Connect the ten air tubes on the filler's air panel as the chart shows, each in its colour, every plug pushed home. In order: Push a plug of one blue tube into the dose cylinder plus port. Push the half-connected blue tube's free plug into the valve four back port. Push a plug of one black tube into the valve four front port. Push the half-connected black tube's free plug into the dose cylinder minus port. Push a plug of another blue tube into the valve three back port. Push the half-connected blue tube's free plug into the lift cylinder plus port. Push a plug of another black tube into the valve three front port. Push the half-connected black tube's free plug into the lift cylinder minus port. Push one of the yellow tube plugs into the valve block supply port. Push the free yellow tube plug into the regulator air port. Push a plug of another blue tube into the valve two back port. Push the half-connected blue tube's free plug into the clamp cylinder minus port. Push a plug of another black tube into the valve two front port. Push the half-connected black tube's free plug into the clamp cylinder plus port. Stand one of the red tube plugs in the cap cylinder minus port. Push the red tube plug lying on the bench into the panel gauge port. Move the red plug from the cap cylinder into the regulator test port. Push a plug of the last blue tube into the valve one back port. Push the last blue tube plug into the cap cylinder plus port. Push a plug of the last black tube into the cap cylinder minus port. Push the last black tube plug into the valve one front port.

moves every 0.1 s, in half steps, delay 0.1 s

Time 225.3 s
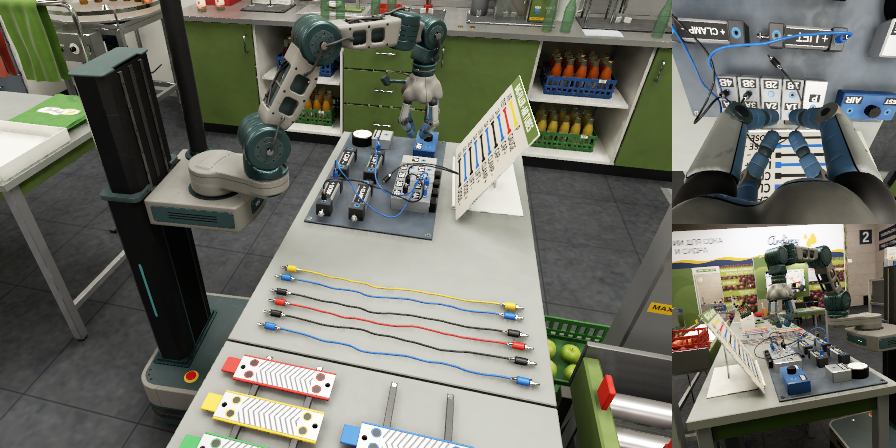C536 R559639547500600500576500565025t500478657i522500658m500522657r478500658e494574522

R574506508497434499500
R567514514499444498500
R554518513501456497500e545530552
R549520511501462497500e539528553
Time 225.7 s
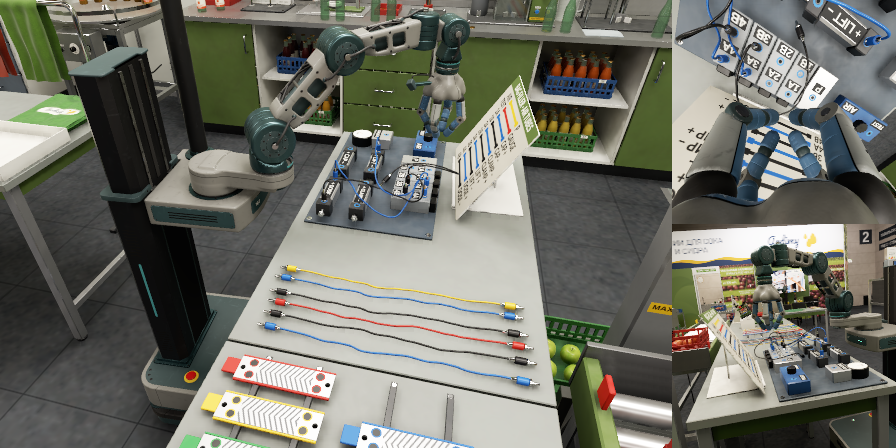C536 R574640549500600499541501591025t500478657i522500658m500522657r478500658e506583533

R547534512499460498500e535534544
R543550513499460498500e535544524
R531554506499468498500e524532505
R518548501500480500500e510516498
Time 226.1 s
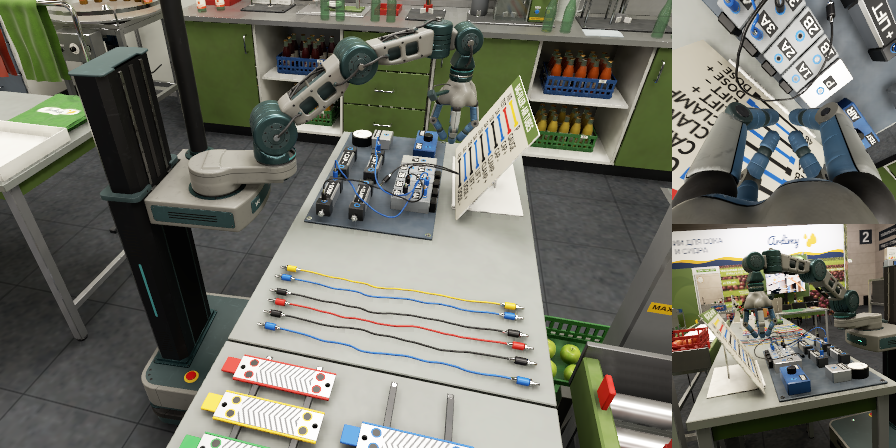C536 R583648552500600500514500599025t500478657i522500658m500522657r478500658e514592538

R506528504502490499500
R502512504
hold
hold
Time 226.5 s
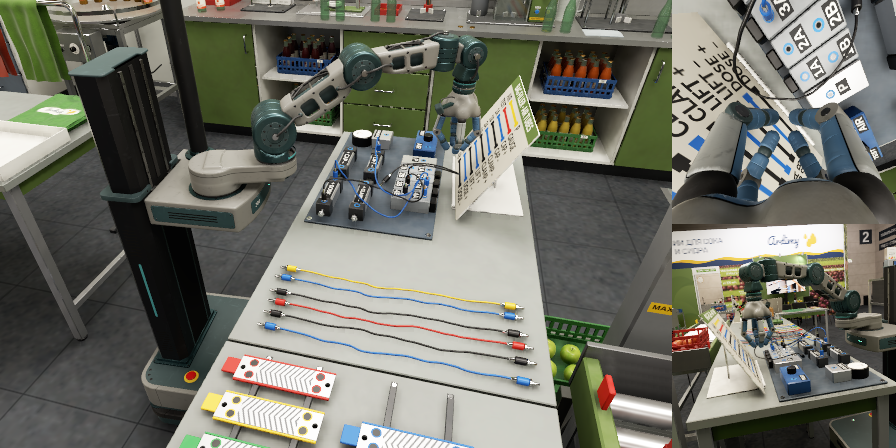C536 R585653553500600500507500600025t500478657i522500658m500522657r478500658e514592538

R492510493
R485522487
R483530486
R486532489498498501500
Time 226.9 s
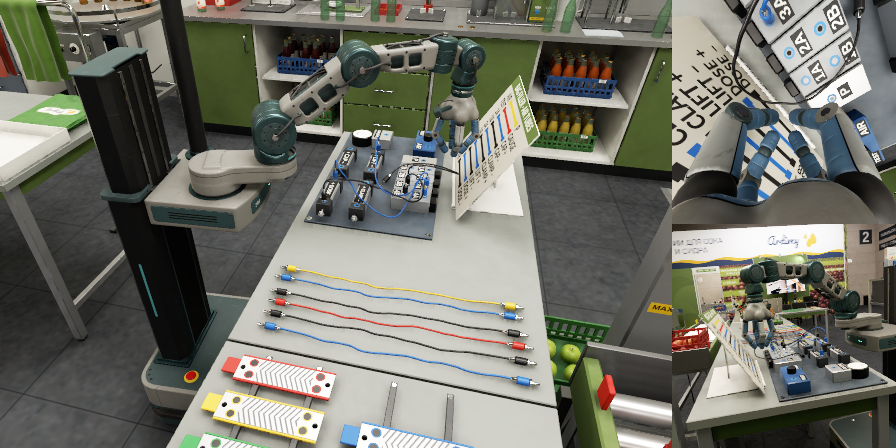C536 R583656551500600501507499600025t500478657i522500658m500522657r478500658e512588536

R490530493
R494526496
R497516499
R500506500
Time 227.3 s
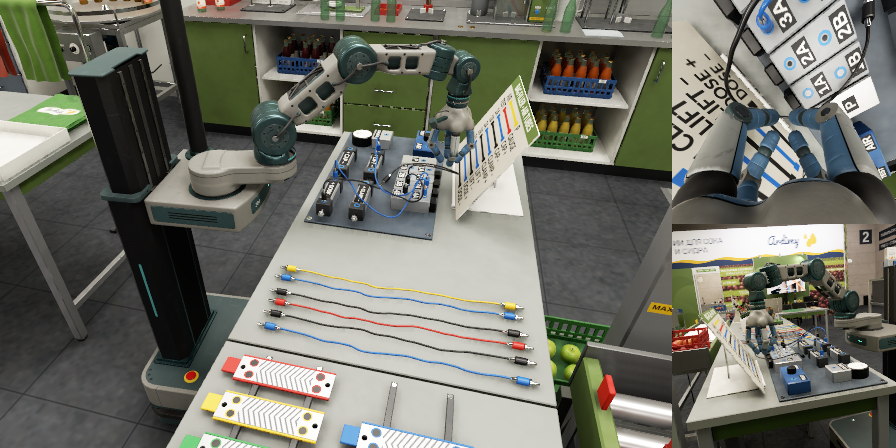C536 R581662549500600500507500600025t500478657i522500658m500522657r478500658e511587536

hold
hold
R500514500499504498500
R498528501499506498500
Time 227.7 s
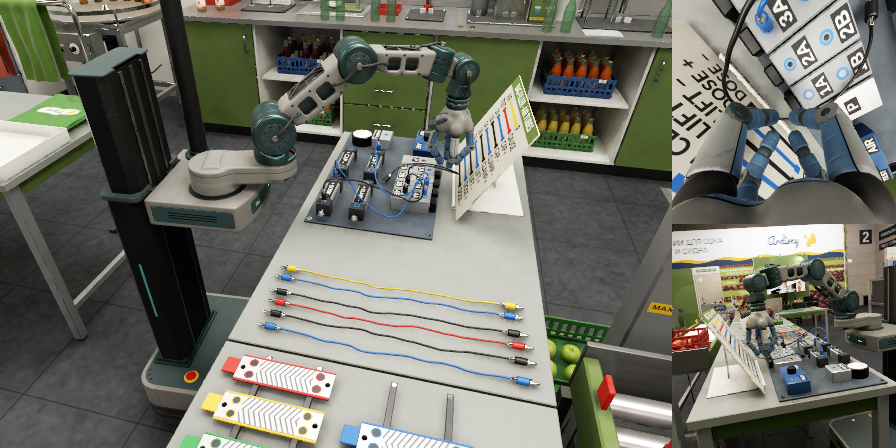C536 R581664549500600500508500600025t500478657i522500658m500522657r478500658e511587536

R499530503502506499500
R500526500
R499516498500502500500
hold
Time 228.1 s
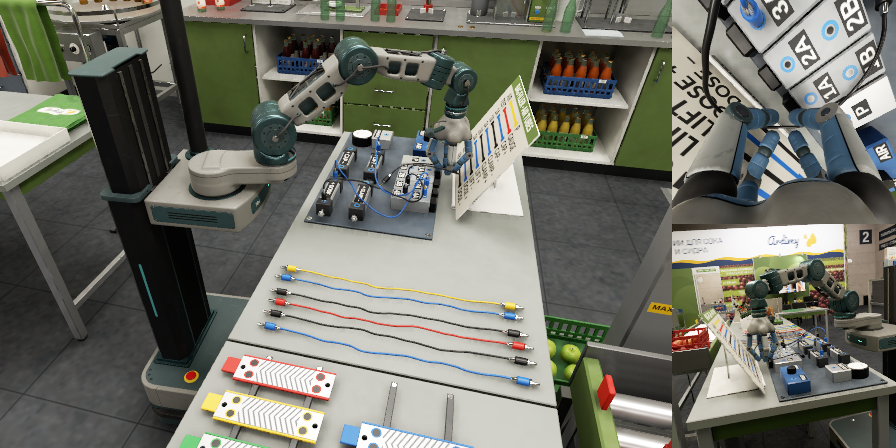C536 R581669549500600500511500599025t500478657i522500657m500522657r478500658e512588536

hold
Rt500505500i495500500m500495500r506500500
hold
Rt500505500i495500500r506500500
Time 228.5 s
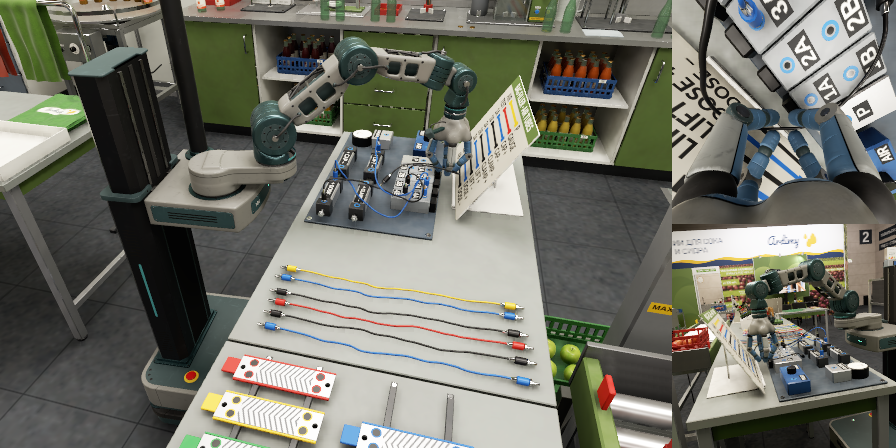C536 R581669550500600500511500599019t500481657i519500658m500519657r482500658e512588536

Rt500505500i495500500m500495500r506500500
Rt500505500i495500500m500495500r506500500
Rt500505500i495500500m500495500r506500500
Rt500506500i495500500m500495500r507500499
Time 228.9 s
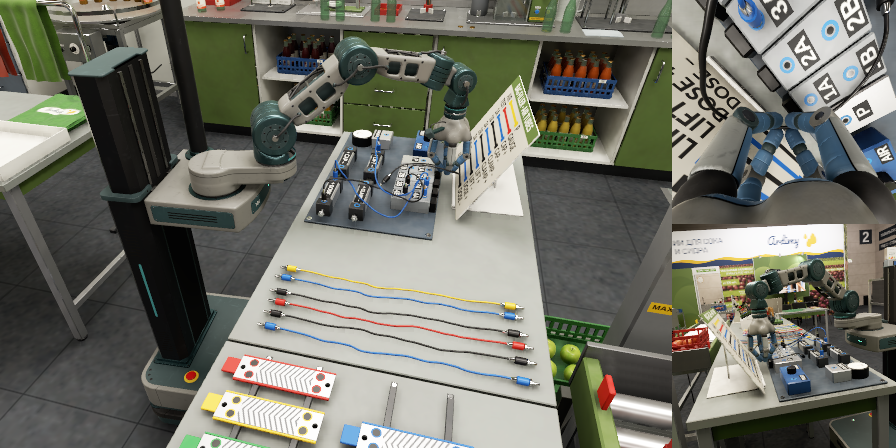C536 R581669550500600500511500599011t500485658i515500658m500515658r486500659e512588536

Rt500507500i494500500m500494500r508500499
Rt500506499i493500499m500493499r509500498
Rt500502498i492500499m500492499r510500498
Ri491500498r506500497
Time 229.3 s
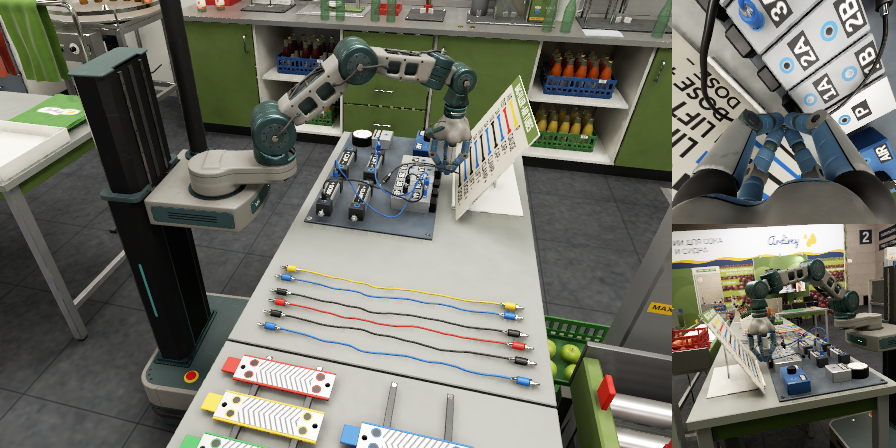C536 R581669550500600500511500599008t500486660i513500660m500514660r488500661e511588536

Rt500508496i492500496m500492496r510500495
Rt500513495i487500492m500486492r515500491
Rt500516493i482500489m500481488r520500488
Ri481500489m500480488r521500488
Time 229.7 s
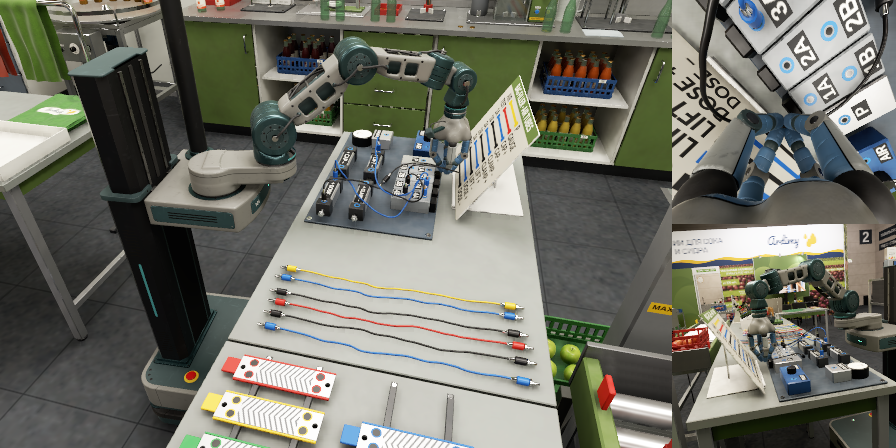C536 R581669550500600500511500599005t500488659i511500659m500512659r490500660e512588536

Rt500513493i484500490m500483490r518500489
Rt500510495i489500494m500488493r513500493
Rt500509496i490500495m500489494r512500494
hold
R500496500
R498480501
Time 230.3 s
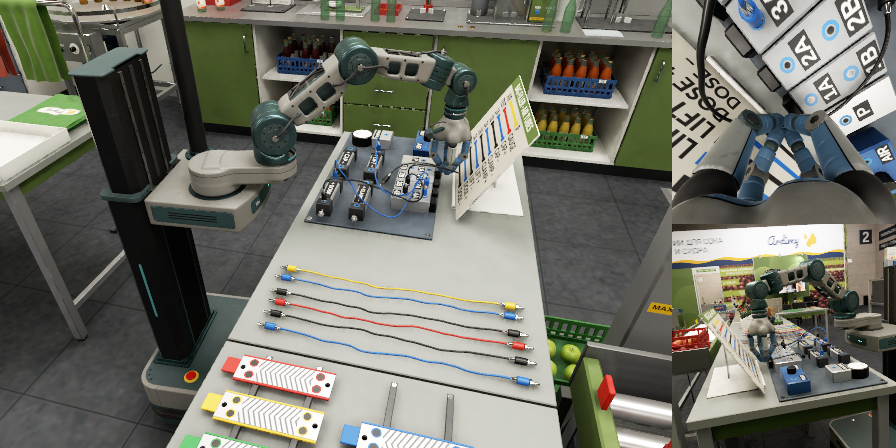C536 R581669550500600500511500599005t500488659i512500659m500512659r490500660e511588536

R496458500500498500500
R486440498500490500500
R478430495500480500500i489500494
R470428492500474500500t500510495m500488494r513500493
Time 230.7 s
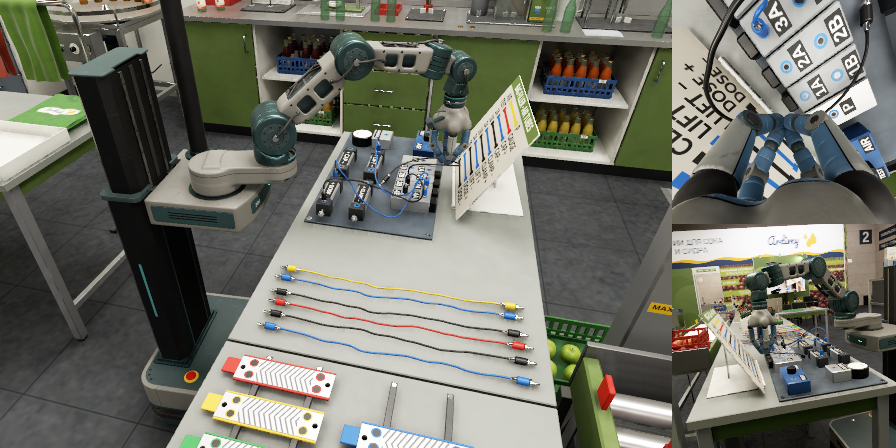C536 R578658549501600500503500600005t500488659i512500659m500512659r490500660e507583535

R466428489501470502500t500511495i488500493m500487493r514500492
R464430488501470502500t500512495i487500493m500486493r516500492
R462430489501470502500t500513494i485500492m500484492r517500491
R459430488499470503500t500514493i484500491m500483490r519500489
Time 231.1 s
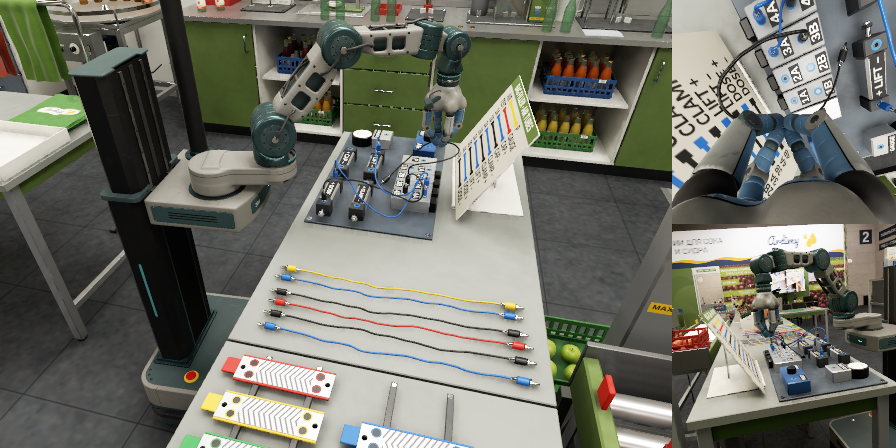C536 R571642547501600501481500598005t500488659i511500659m500512659r490500660e500575531

R463430486498472501500t500515492i482500490m500481489r520500488
R465432485500474500500
R466430482501474502500e470480501
R468430482499474503500e474484510
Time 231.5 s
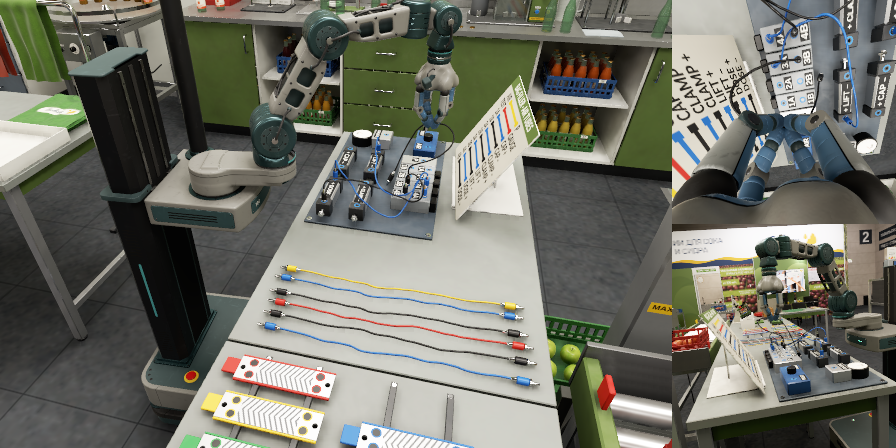C536 R563627543501600500462500592005t500488659i511500659m500512659r490500660e492570529

R470430487499476503500
R476430485501478502500
R480434480501480502500
R485446487500482500500
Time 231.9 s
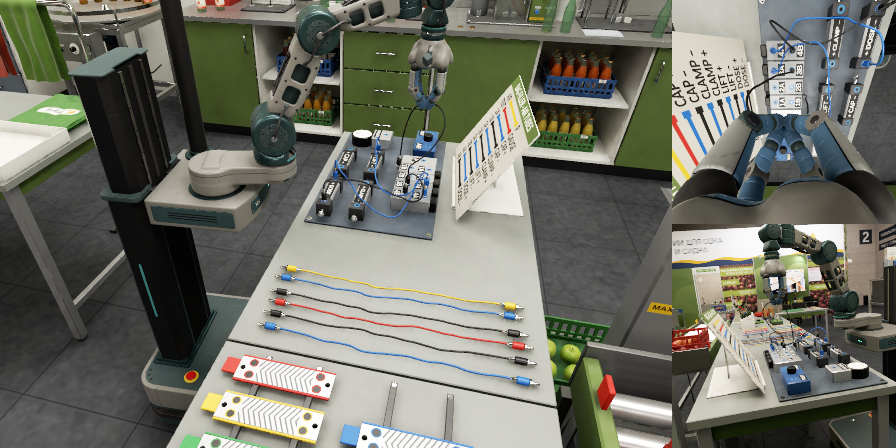C536 R557612540500600501447500584004t500488659i511500659m500512659r490500660e489568529

R491462491500488500500
R495480494498494501500
hold
hold
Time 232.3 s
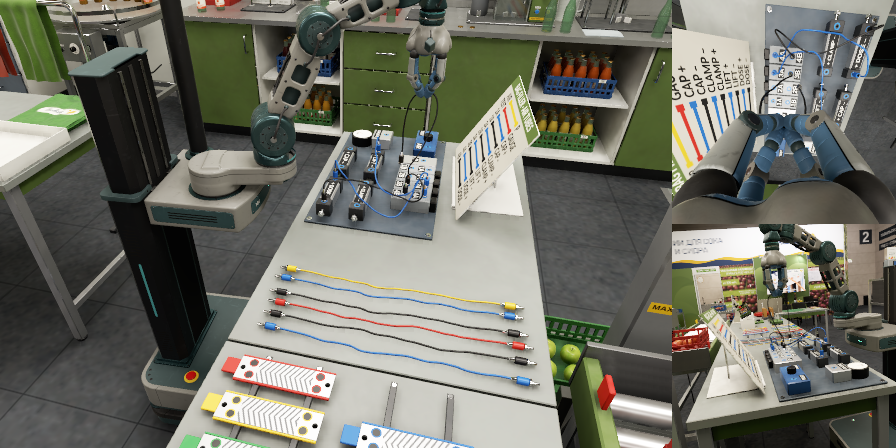C536 R556607538500600500442500581004t500488659i511500659m500512659r490500660e490568528

hold
hold
hold
hold
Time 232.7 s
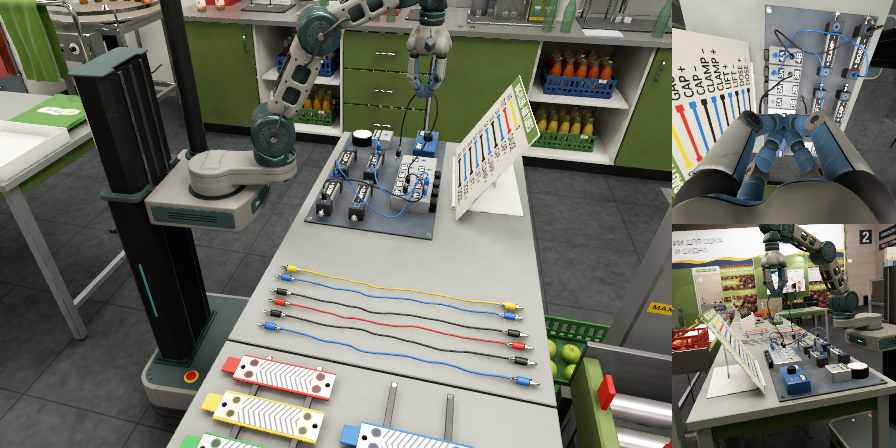C536 R556607538500600500442500581004t500488659i511500659m500512659r490500660e490569528

R500498500
hold
hold
hold
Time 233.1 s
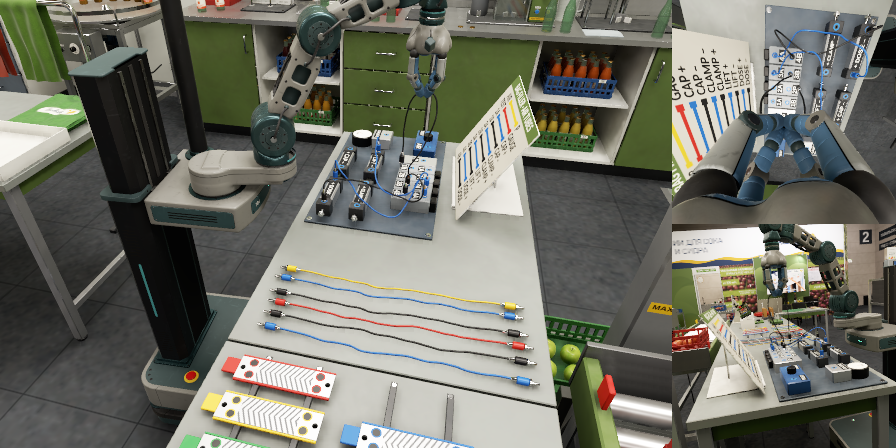C536 R556607538500600500442500581004t500488659i511500659m500512659r490500660e490569528

hold
hold
hold
hold
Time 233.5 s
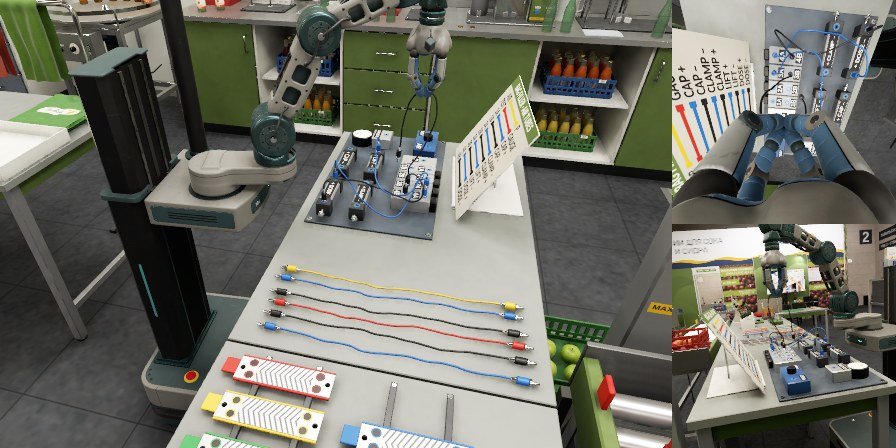C536 R556607538500600500442500581004t500488659i511500659m500512659r490500660e490569528

hold
R500500500
hold
hold
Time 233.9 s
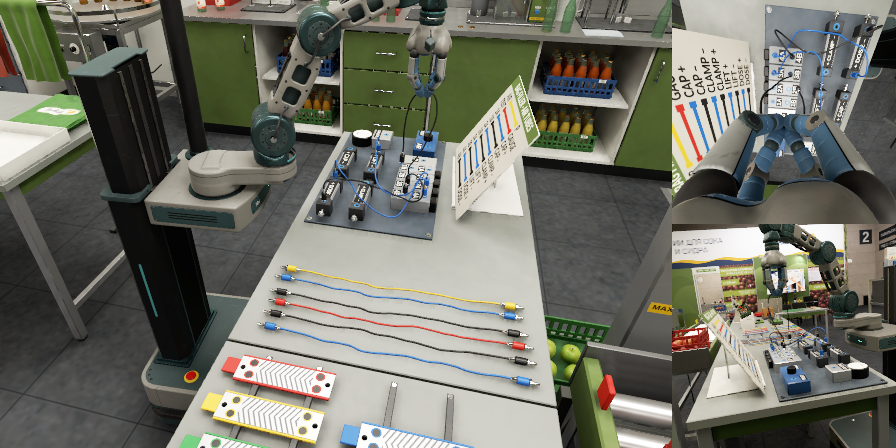C536 R556607538500600500442500581004t500488659i511500659m500512659r490500660e490569528

hold
hold
hold
hold
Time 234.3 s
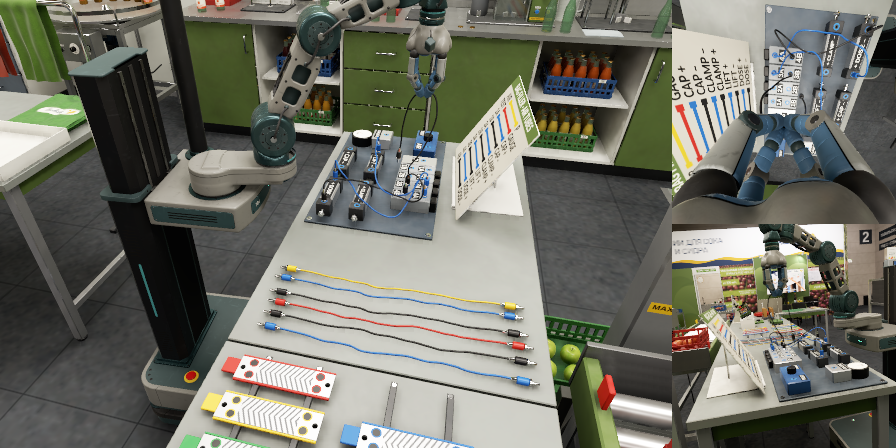C536 R556607538500600500442500581004t500488659i511500659m500512659r490500660e490569528

hold
hold
hold
hold
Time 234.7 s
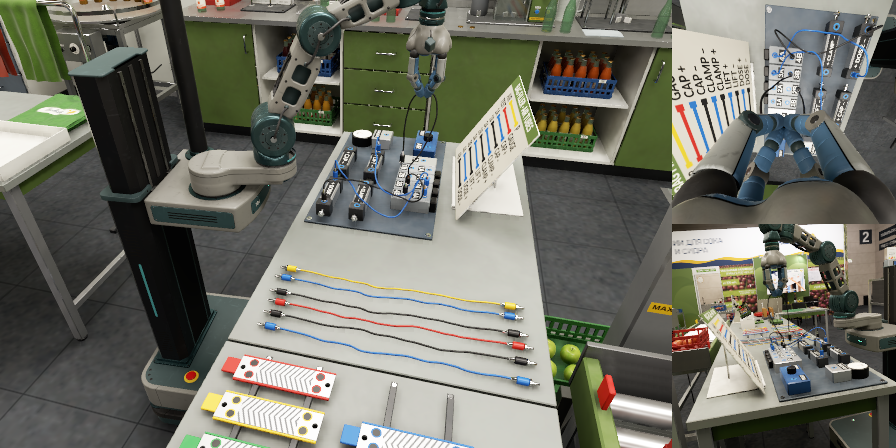C536 R556607538500600500442500581004t500488659i511500659m500512659r490500660e490569528

hold
hold
hold
hold
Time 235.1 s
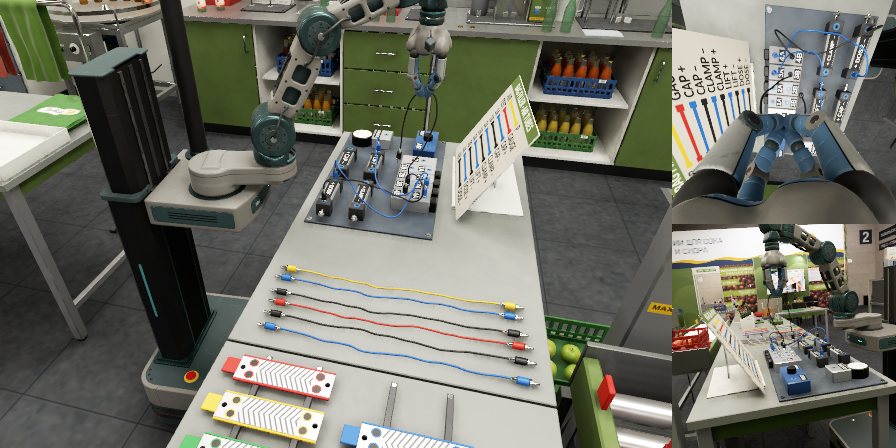C536 R556607538500600500442500581004t500488659i511500659m500512659r490500660e490569528

hold
hold
hold
hold
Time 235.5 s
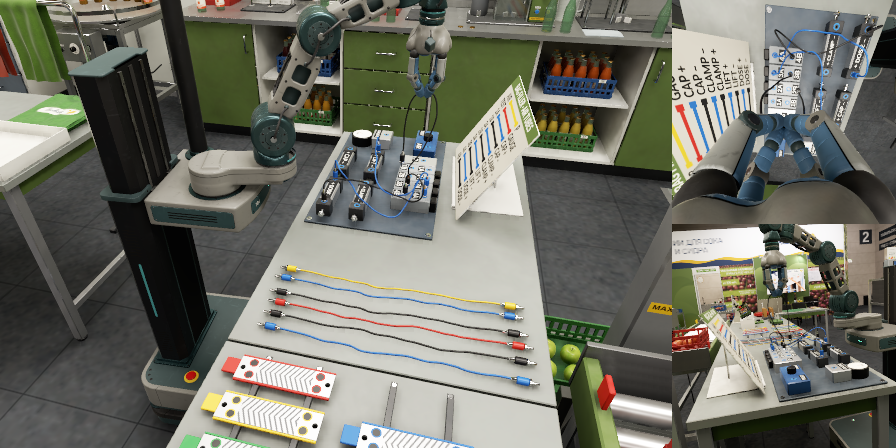C536 R556607538500600500442500581004t500488659i511500659m500512659r490500660e490569528

hold
hold
hold
hold
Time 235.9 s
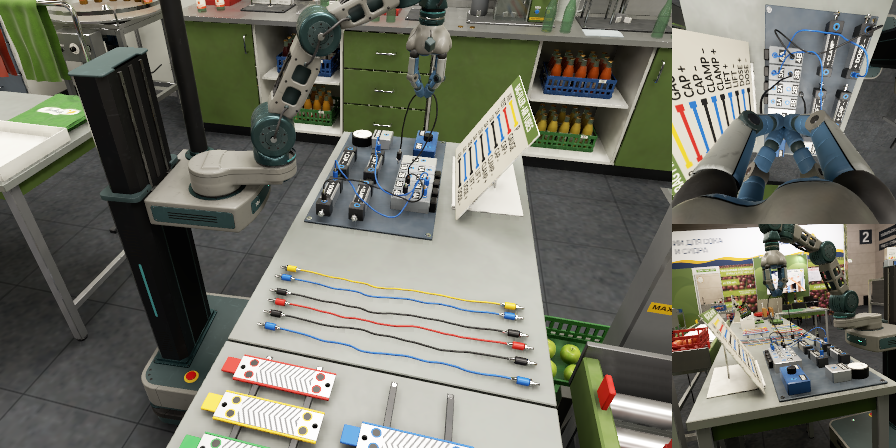C536 R556607538500600500442500581004t500488659i511500659m500512659r490500660e490569528

hold
hold
hold
hold
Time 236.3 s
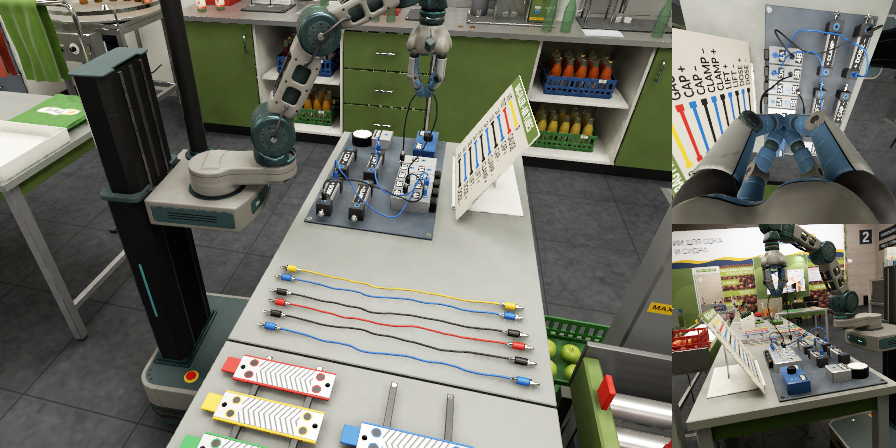C536 R556607538500600500442500581004t500488659i511500659m500512659r490500660e490569528

hold
hold
hold
hold
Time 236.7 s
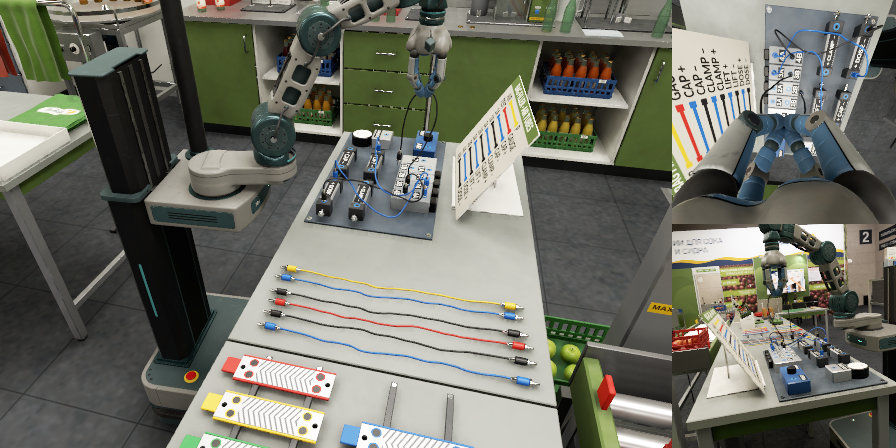C536 R556607538500600500442500581004t500488659i511500659m500512659r490500660e490569528

hold
hold
hold
hold
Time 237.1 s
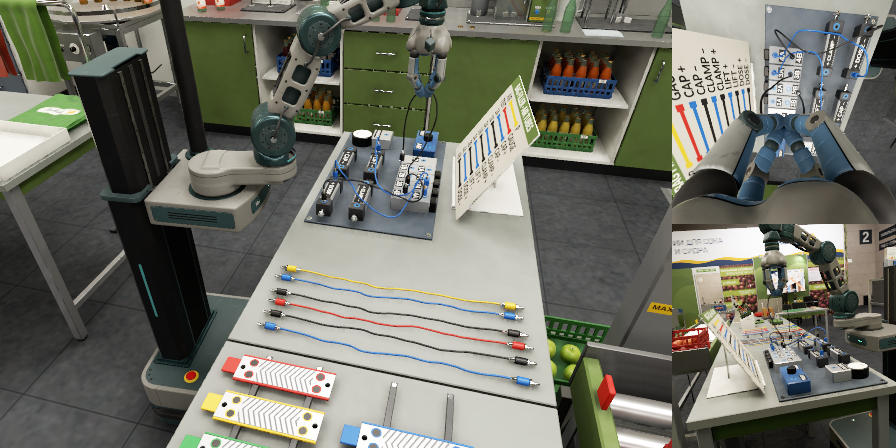C536 R556607538500600500442500581004t500488659i511500659m500512659r490500660e490569528

hold
hold
R495496480500496500500
R490494458500494500500
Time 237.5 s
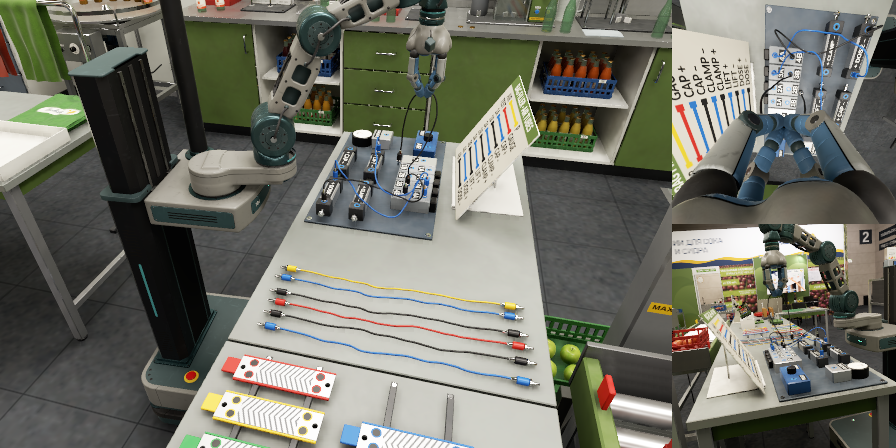C536 R556607537500600500441500580004t500488659i511500659m500512659r490500660e489568528

R485492441502492499500
R482492436502492499500
R481494434500490500500
R483498433498490501500
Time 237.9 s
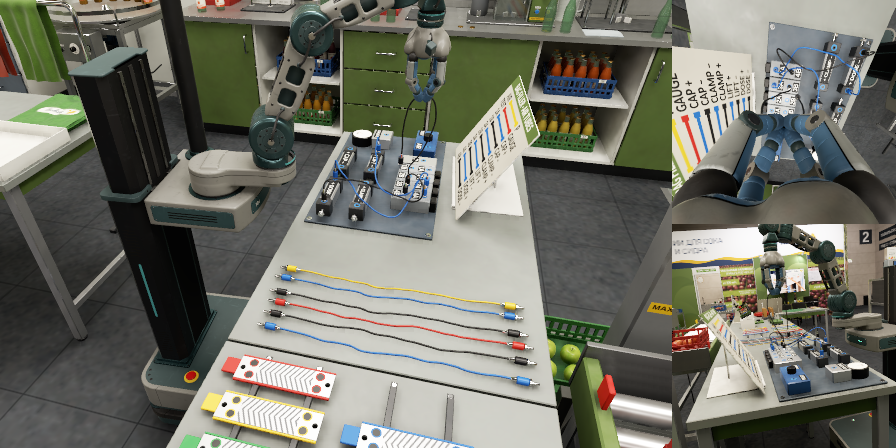C536 R552605524500600501436500577004t500488659i511500659m500512659r490500660e485566521

R483504433498492501500
R482508436501492502500
R482512436500490500500
R482516436500490500500
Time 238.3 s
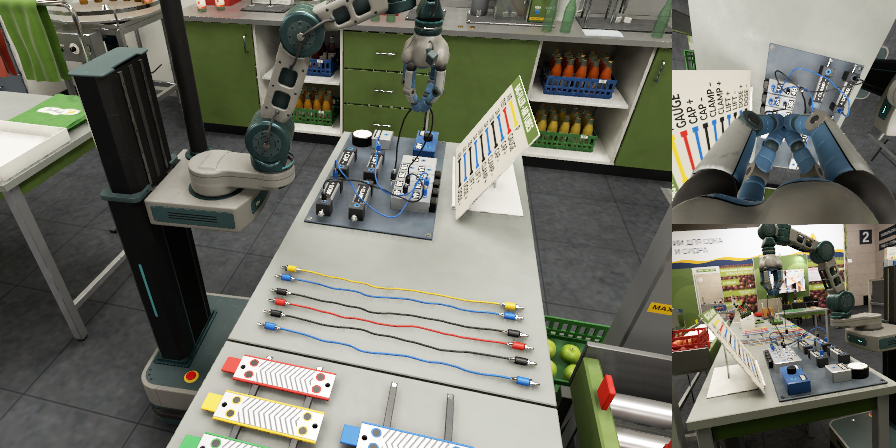C536 R549607510500600500430500572004t500488659i511500659m500512659r490500660e481565514

R481522438500492500500
R480526441500492500500
R481530443498492501500
R480532445498492501500
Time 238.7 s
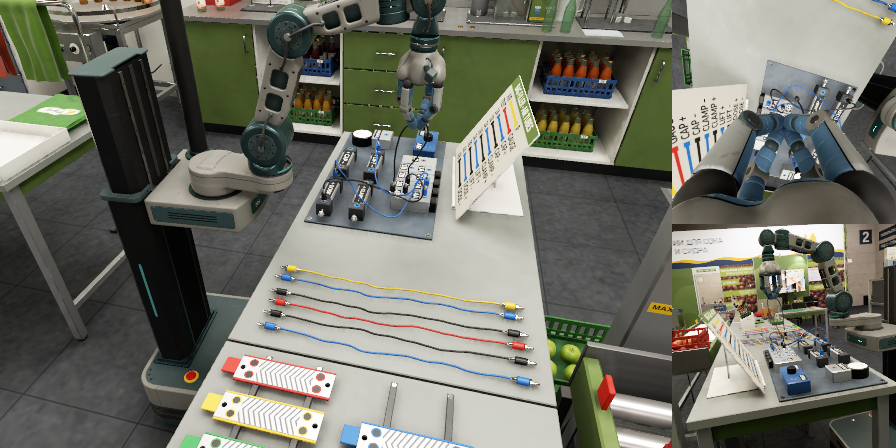C536 R545612497500600500426500567004t500488659i511500659m500512659r490500660e476564508

R480536445
R479538448500498500500
R481542452500498500500
R484544455e480500470
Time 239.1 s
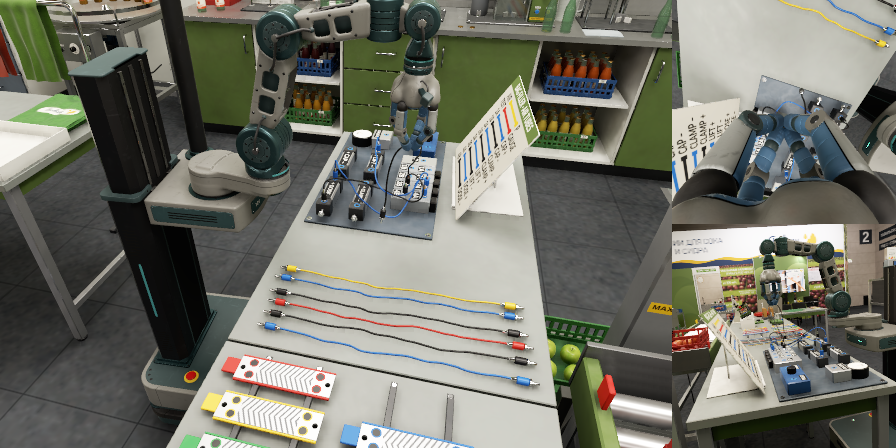C536 R541621485499600500424499565004t500488659i511500659m500512659r490500660e472563503

R490550458499498498500
R495554460
R506558469
R517558475500502500500
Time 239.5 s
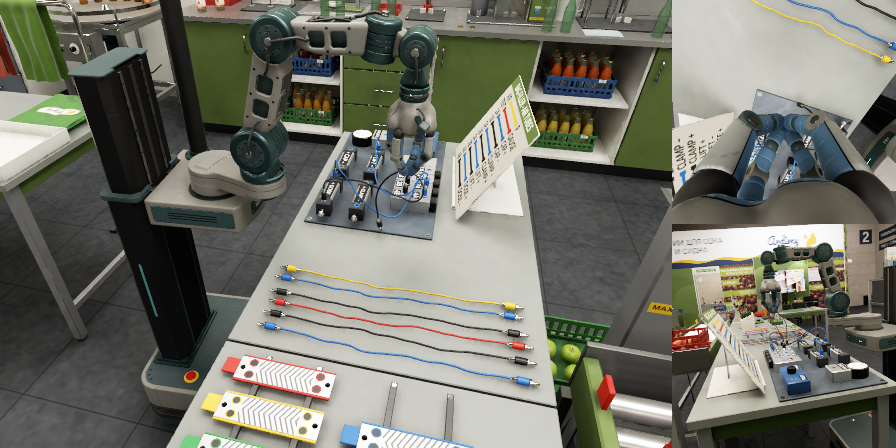C536 R540633477500600500423500564004t500488659i511500659m500512659r490500660e471564497

R529556481500504500500
R535554486500504500500
R541554493499504498500
R540554495499504498500
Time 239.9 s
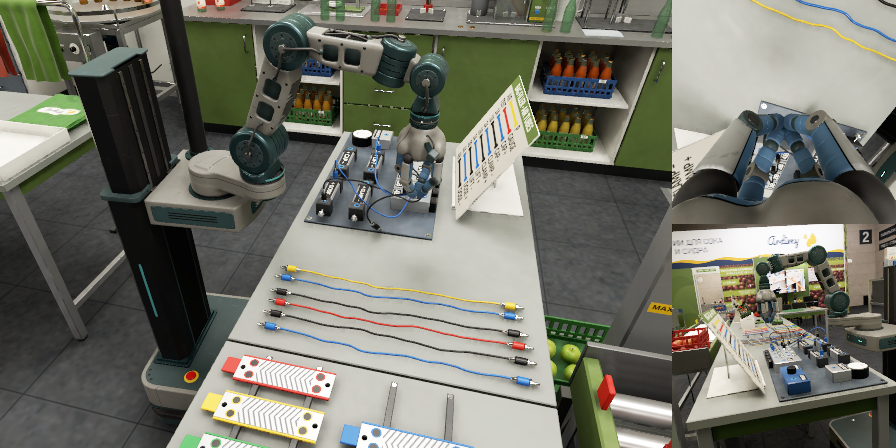C536 R547645474499600500425499566004t500488659i511500659m500512659r490500660e480567495

R536556497499504498500
R530560499499506498500
R525560502499506498500
R519558503500506500500
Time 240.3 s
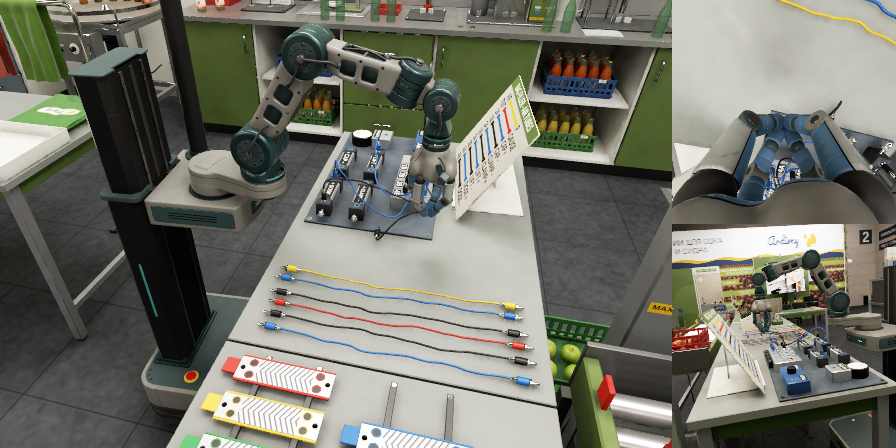C536 R554658474500600500428500569004t500488659i511500659m500512659r490500660e488571493

R514550502
R509538500499502498500
R504520500499502498500
hold
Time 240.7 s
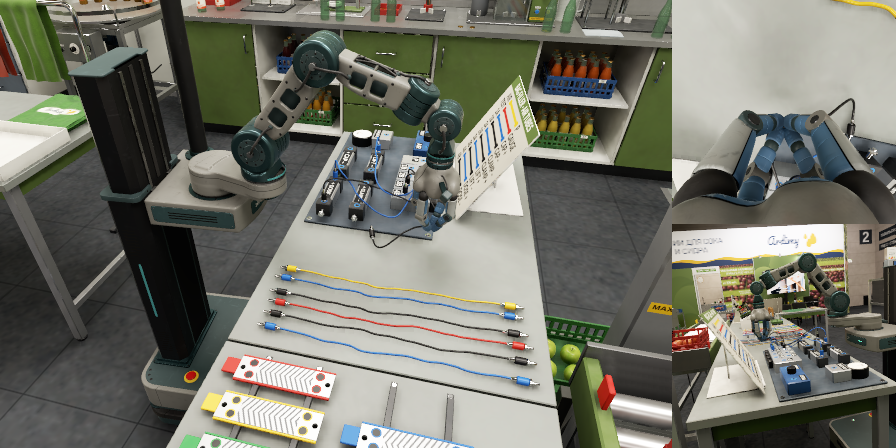C536 R556666474500600500429500571004t500488659i511500659m500512659r490500660e492574493

hold
hold
hold
hold
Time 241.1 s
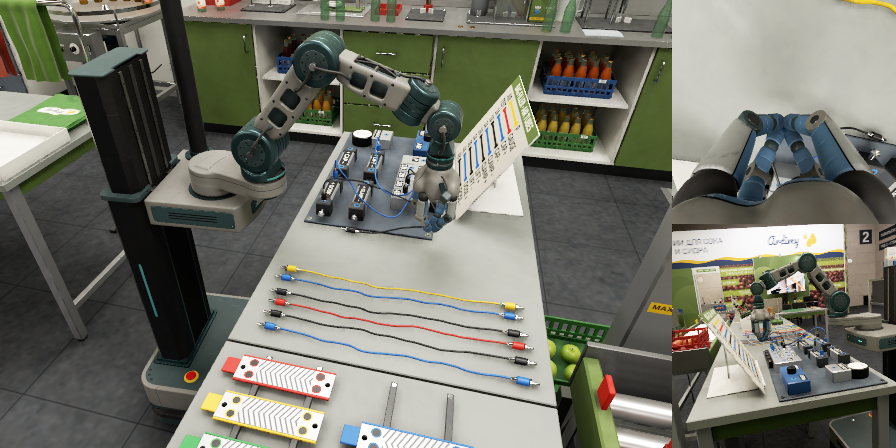C536 R557666474500600500429500571004t500488659i511500659m500512659r490500660e492574493

hold
R500510500t500513493i483500490m500483490r519500489
R500518500t500508495i490500494m500490494r511500493
R500514500t500491499i508500498m500507498r491500497
Rt500487500i513500499m500513499r486500498
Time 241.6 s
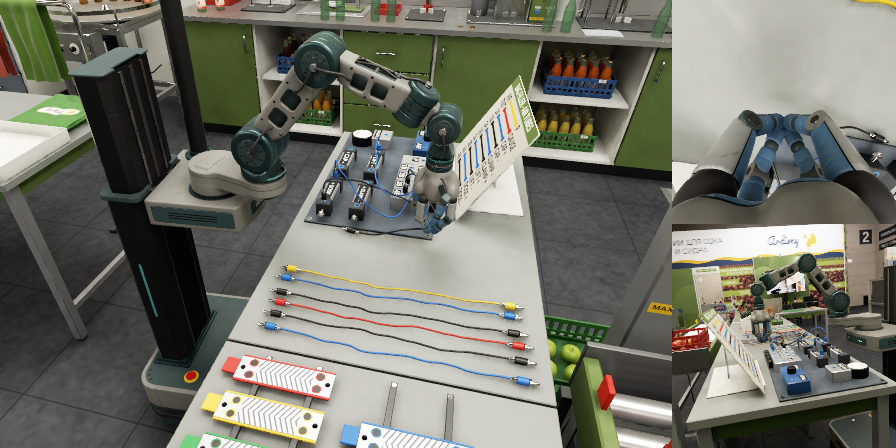C536 R557668474500600500429500571005t500488659i511500658m500512659r489500659e493575492

Rt500486499i515500499m500515499r484500498
Ri513500500m500513500r485500499
Rt500498499i505500500m500505500r495500500
R498496501t500498500i503500500m500503500r497500500
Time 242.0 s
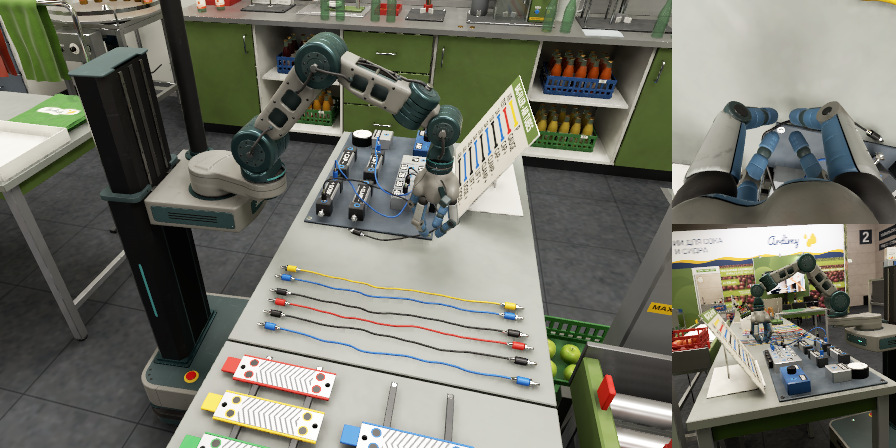C536 R557668474500600500429500571033t500474657i526500657m500526657r474500657e493575492

R496480502i501500501r500500501
R494462501502502504500
R491458500501508513500
R488464499502516523500
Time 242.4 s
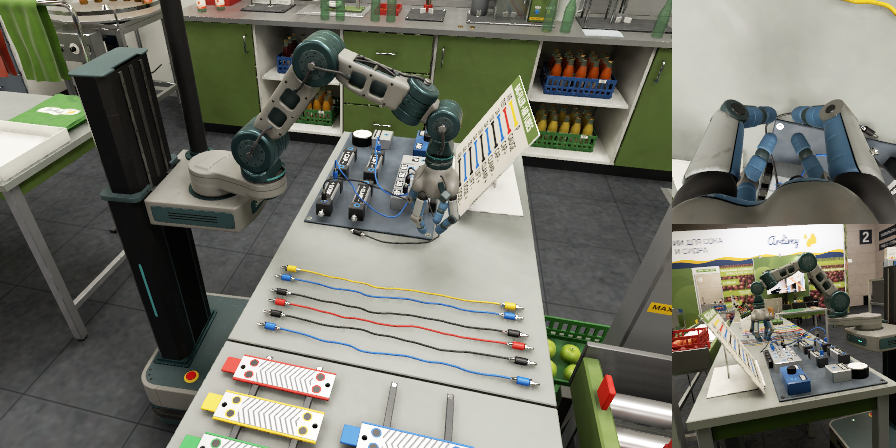C536 R555663474498600501430498572036t500473657i527500658m500528657r473500657e492574493

R487468499502520530500m500499500
R483470501502518530500
R481474502503516527500
R485480507505516522500e513540461
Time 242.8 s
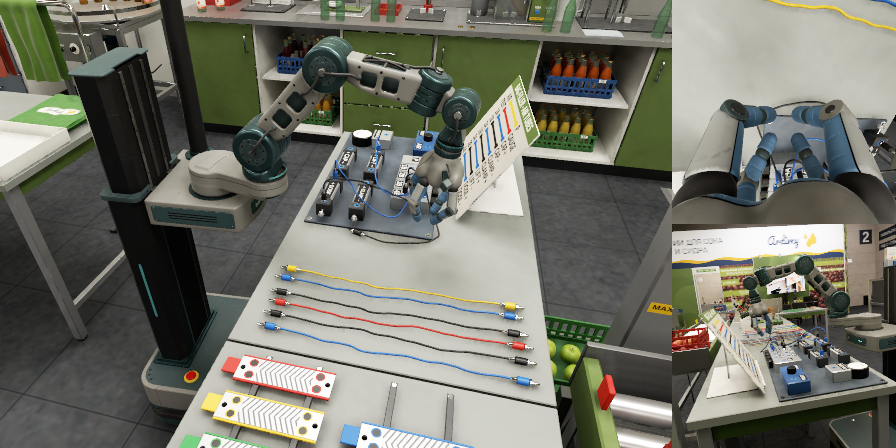C536 R552656474479598503442485580035t500473657i527500658m500527657r473500658e499580493

R485488505503512516500e492536444
hold
hold
hold
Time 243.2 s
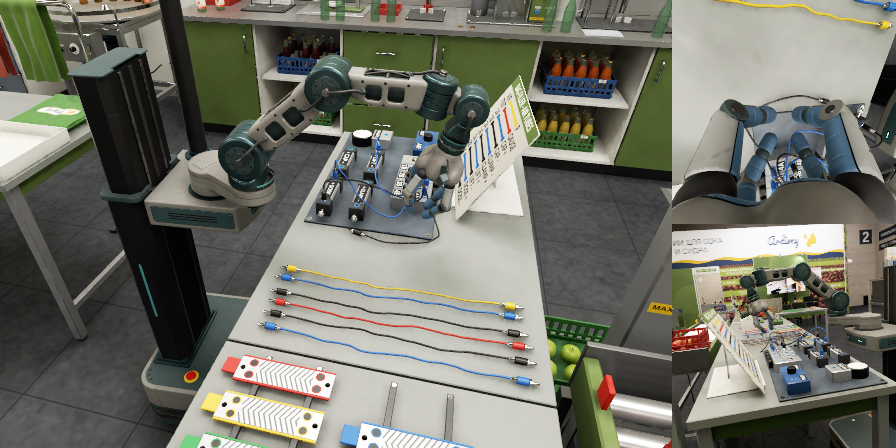C536 R549653475471595506449479584035t500473657i527500658m500527657r473500658e498584485

R500500500501500502500
hold
R499500498
hold
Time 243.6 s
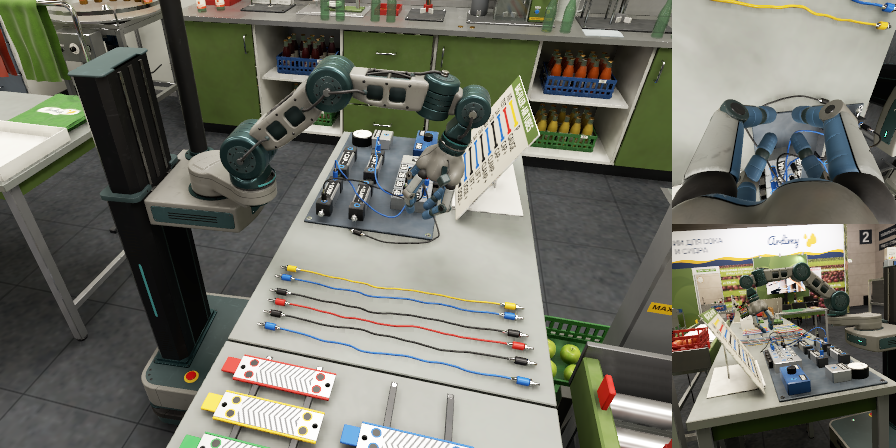C536 R549653475470595507449478583035t500473657i527500658m500527657r473500658e498585486

R490502502502502504500
R470506507504504509500
R450510516507508515500
R433514521507514521500
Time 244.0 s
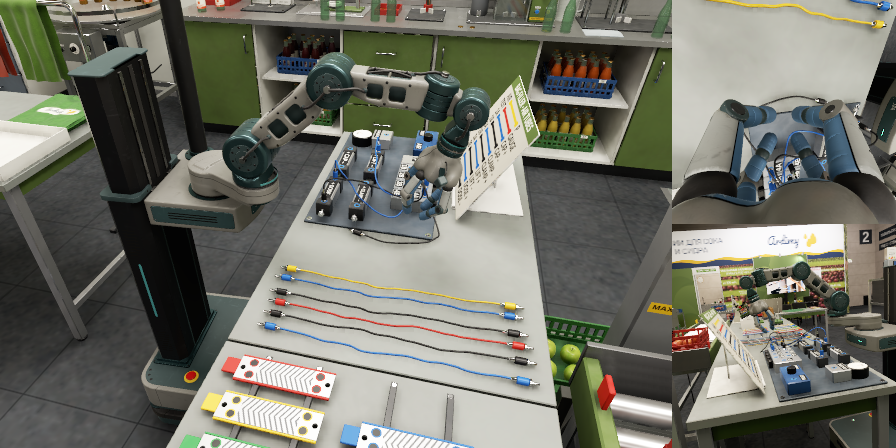C536 R545654475466593509452474584035t500473657i527500658m500527657r473500658e499581490

R426518525510516526500
R428520521510516528500
R437524520511516530500
R445526518511516530500
